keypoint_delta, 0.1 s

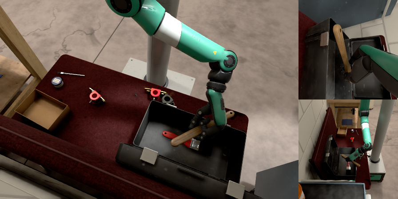R 191 689 246, -59 74 -32, 43 -5 -90, 12, tips 22 36 153, 24 81 155, 9 56 78. Camera 844, 2 88 48, 100 -2 0

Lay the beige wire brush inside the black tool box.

R494502489506505507491506526t502519495i502482495m500499501
